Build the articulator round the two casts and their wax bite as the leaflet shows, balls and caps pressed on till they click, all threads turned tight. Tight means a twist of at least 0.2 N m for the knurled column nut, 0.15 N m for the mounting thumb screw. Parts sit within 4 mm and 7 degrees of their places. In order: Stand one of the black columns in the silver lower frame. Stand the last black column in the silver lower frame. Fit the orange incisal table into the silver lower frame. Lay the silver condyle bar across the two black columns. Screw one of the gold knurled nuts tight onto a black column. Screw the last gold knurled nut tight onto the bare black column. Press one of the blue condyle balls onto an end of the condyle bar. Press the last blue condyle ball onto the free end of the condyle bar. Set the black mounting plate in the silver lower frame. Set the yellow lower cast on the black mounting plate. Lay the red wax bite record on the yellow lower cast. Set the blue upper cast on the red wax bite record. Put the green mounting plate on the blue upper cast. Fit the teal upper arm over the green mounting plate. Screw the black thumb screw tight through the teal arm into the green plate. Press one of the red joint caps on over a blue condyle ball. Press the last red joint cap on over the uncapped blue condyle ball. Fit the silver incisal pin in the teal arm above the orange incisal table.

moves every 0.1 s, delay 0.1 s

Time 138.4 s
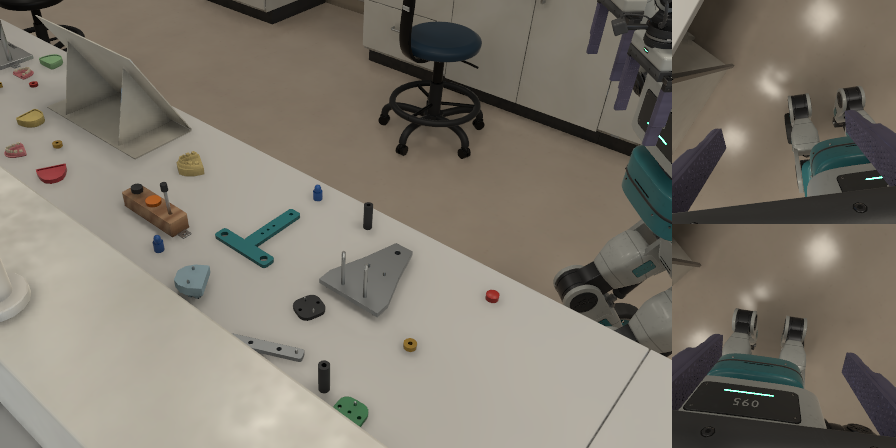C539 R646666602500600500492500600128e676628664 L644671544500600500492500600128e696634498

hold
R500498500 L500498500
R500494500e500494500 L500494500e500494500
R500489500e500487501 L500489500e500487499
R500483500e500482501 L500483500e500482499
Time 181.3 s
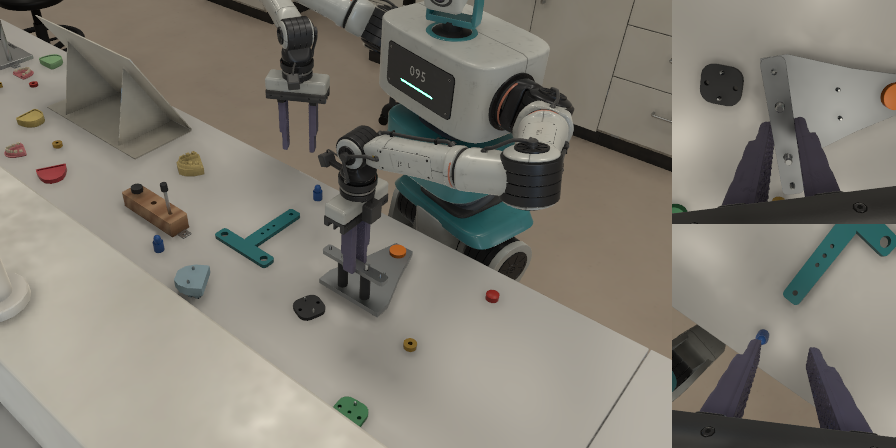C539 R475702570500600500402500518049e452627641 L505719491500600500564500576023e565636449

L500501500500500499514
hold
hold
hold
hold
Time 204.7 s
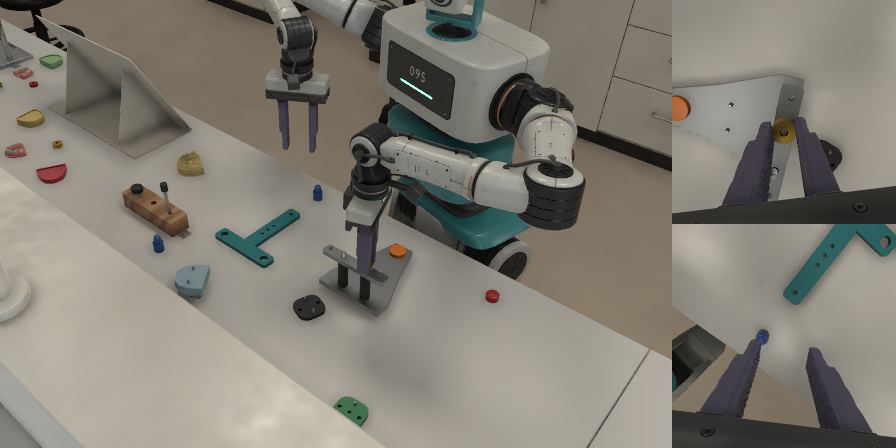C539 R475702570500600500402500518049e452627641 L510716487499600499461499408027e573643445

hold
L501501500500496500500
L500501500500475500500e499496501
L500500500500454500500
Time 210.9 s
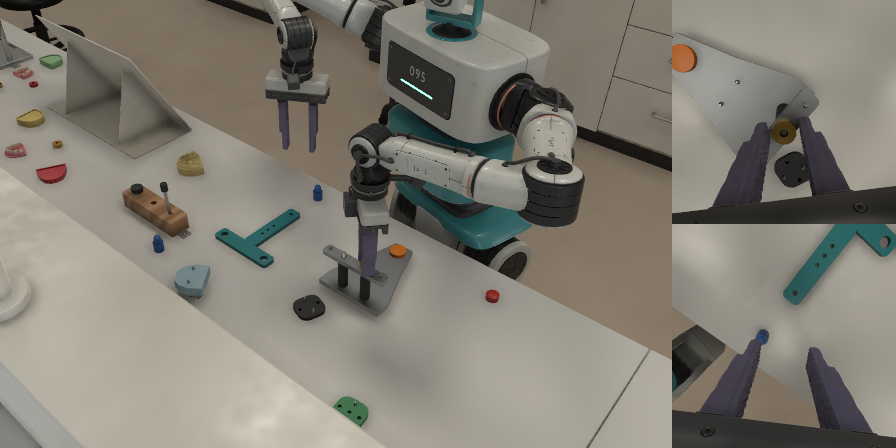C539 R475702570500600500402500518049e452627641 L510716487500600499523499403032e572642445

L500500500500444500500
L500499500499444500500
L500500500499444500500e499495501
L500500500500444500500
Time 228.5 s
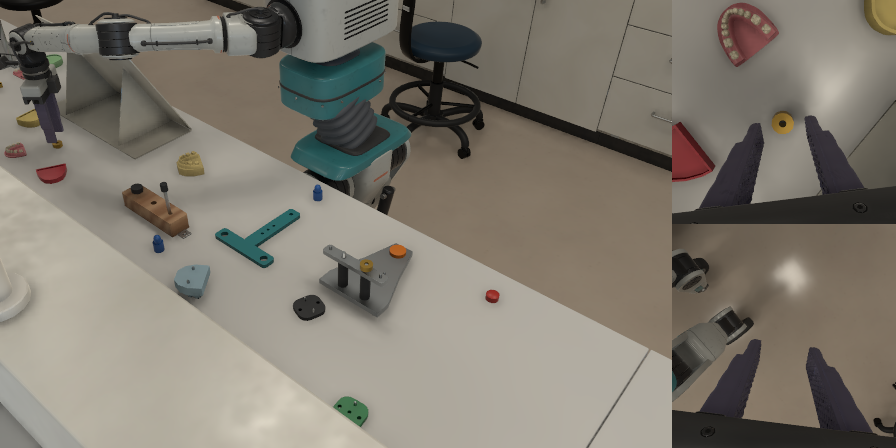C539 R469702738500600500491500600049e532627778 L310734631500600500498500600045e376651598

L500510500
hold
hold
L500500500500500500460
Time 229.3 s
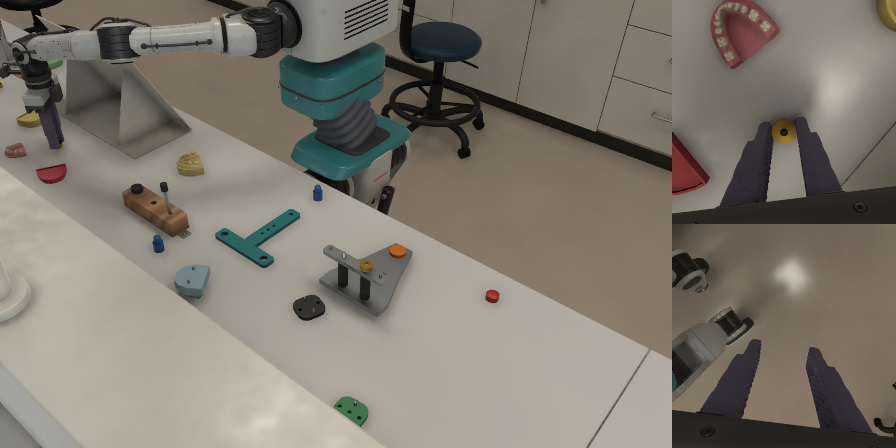C539 R469702738500600500491500600049e532627778 L310739630500600500498500600025e376653599

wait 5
L501486499
L504473497
L514468489e509481472
L524470480
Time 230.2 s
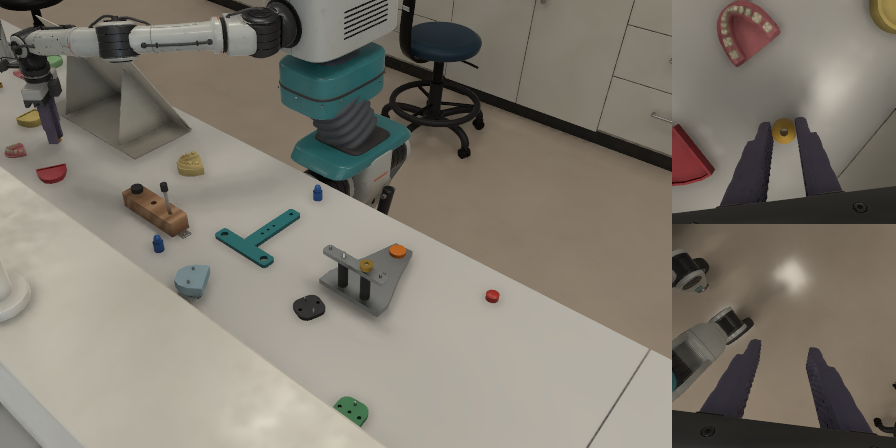C539 R469702738500600500491500600049e532627778 L311734630500600500498500600025e376651596

L530473475
L532475474
L532476474
L531477475
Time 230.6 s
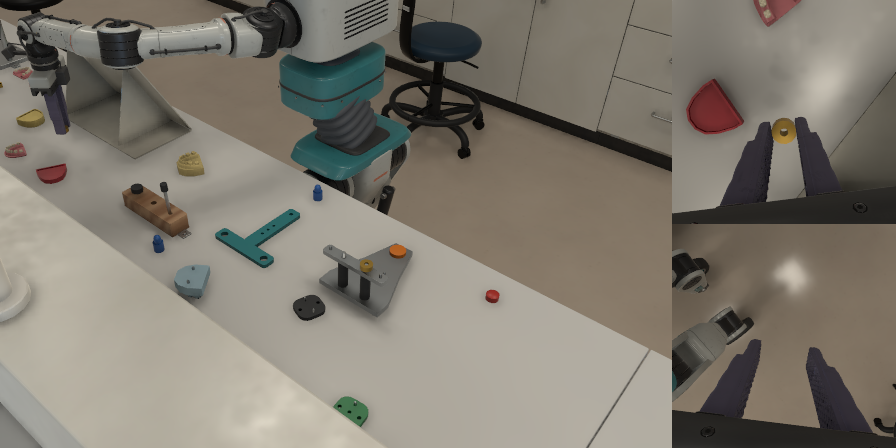C539 R469702738500600500491500600049e532627779 L323721620499600500498500600025e384646576

L526481479
L520486484
L511492491
hold
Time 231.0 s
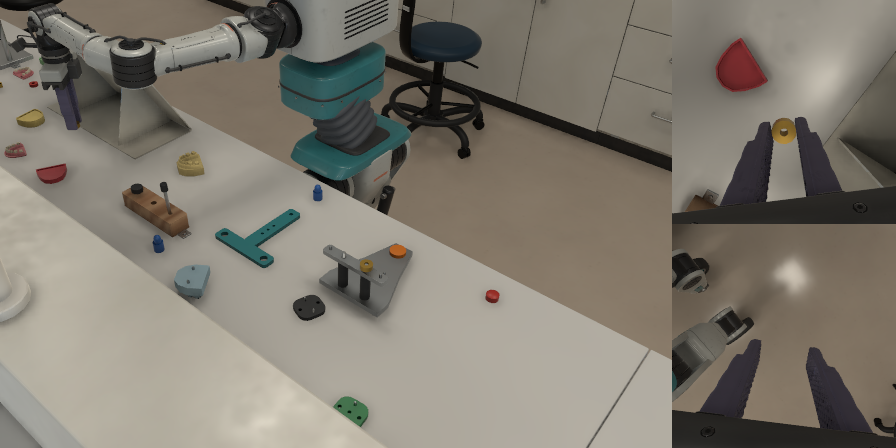C539 R469702738500600500491500600049e532627779 L334713611499600500498500600025e393650564

hold
hold
B499500501
B496500506
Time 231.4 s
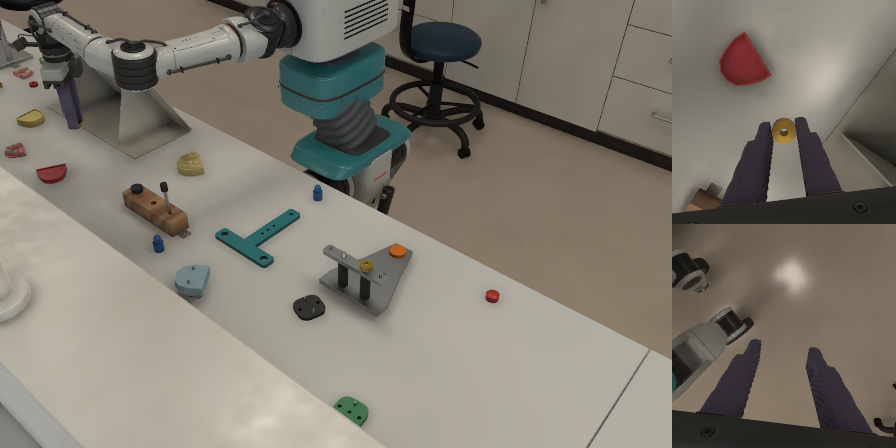C539 R469702738500600500491500600049e532627779 L335712610500600500498500600025e393650563

B490500516
B482500528
L501500497 B475499539
B469498548
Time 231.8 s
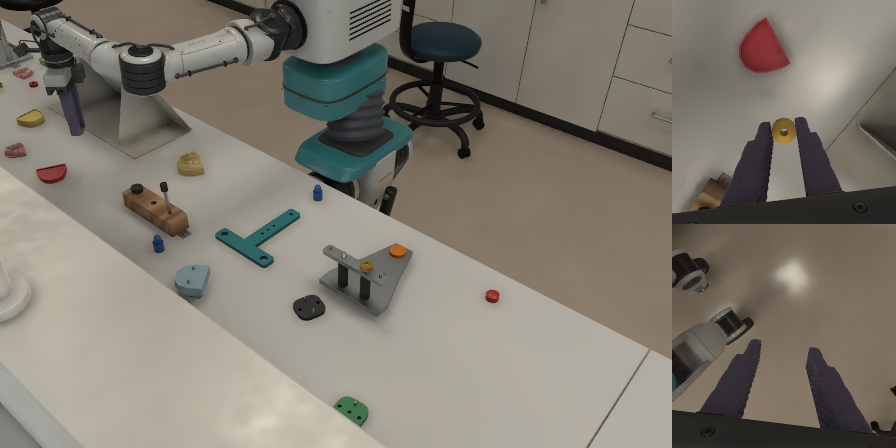C539 R468702734500600500487500599049e529627777 L340712600500600500493500600025e401650555

R500500499 L501499499 B463498557
B459498564
B456497569
L501499499 B453497573
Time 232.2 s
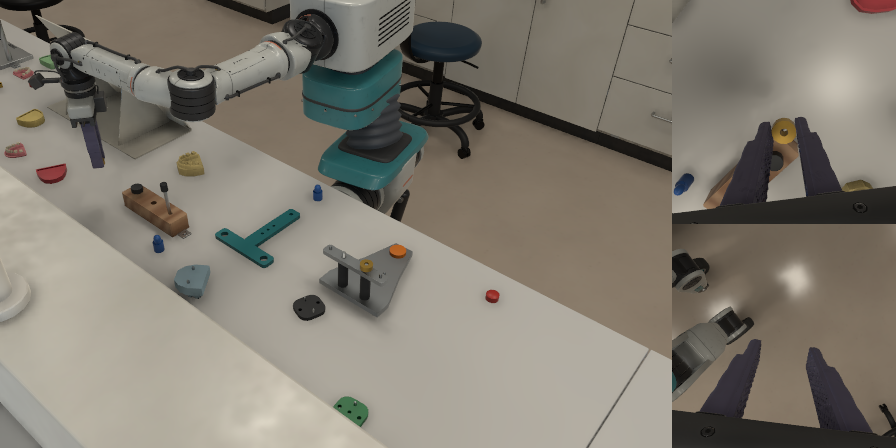C539 R468702718500600500470500595049e520627771 L365712563500600500476500597025e432650530

L501499500 B452497576
B452497576
B453496574
L500500500499500500500 B454496571
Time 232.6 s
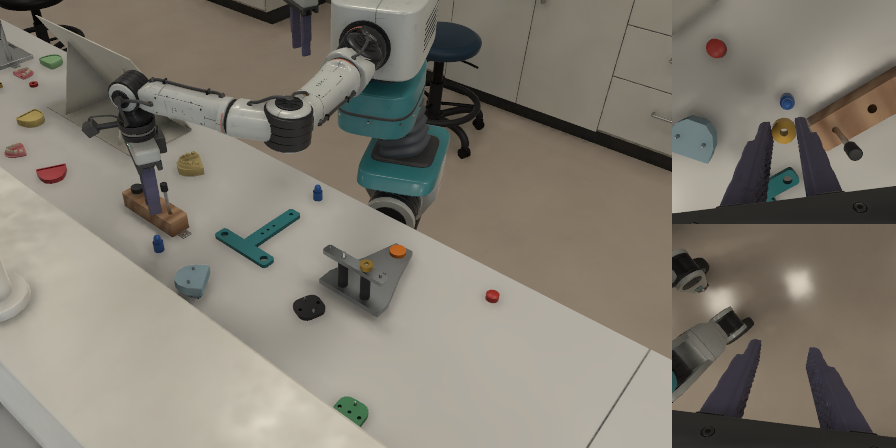C539 R471702696500600500449500586049e509627760 L407712521500600500454500589025e480651505

L500499501 B458497567
B462498560
B467499552
B473499543
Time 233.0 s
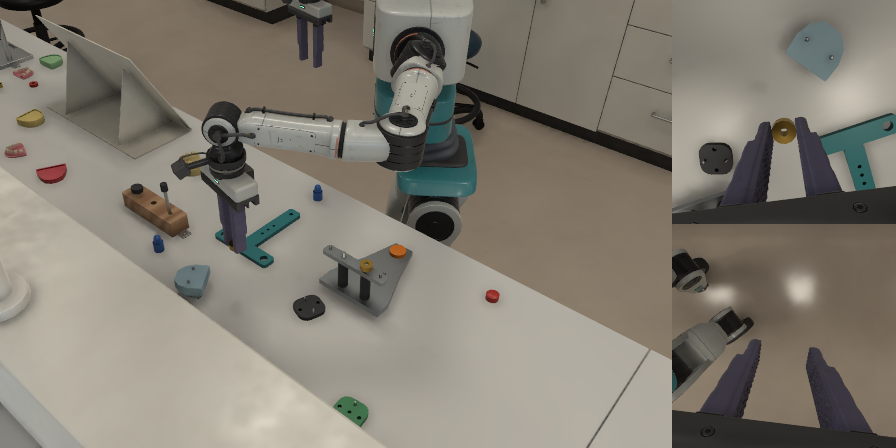C539 R478702678500600500432500573049e503627749 L452712494499600500437500577025e527651494

L499500501 B480499533
L498500501 B487500521
B494500510
R499500501 L498501501
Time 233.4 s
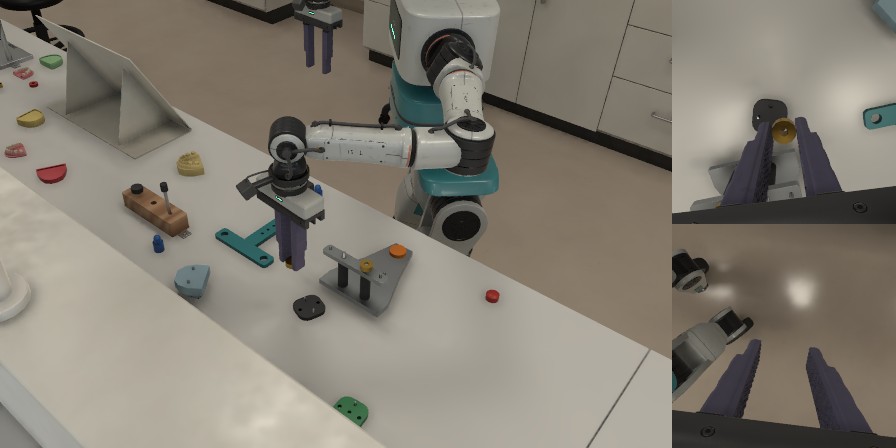C539 R483702670500600500424500566049e500627742 L476712484499600500429500570025e551651491

hold
L499500500
hold
hold
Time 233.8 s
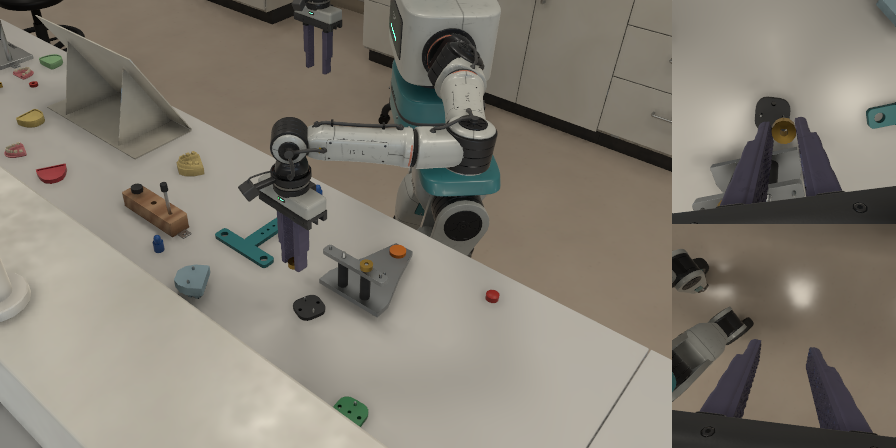C539 R483702670500600500424500565049e500627742 L476712484500600499429500570025e551650491

hold
hold
L505489503500487500500
L511477505500473500500
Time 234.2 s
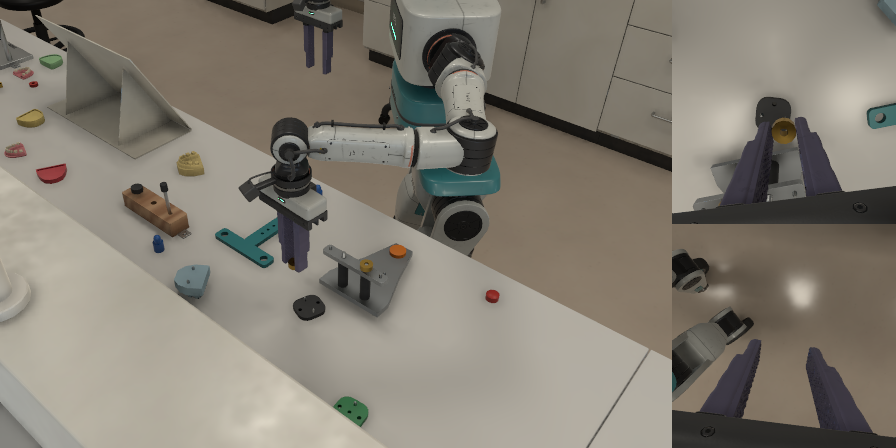C539 R483702670500600500424500565049e500627742 L477712484500600500427500568025e551650491

L515470507500465500500
L517467509500460499500
L517471509501457499500
L517478509501456500500
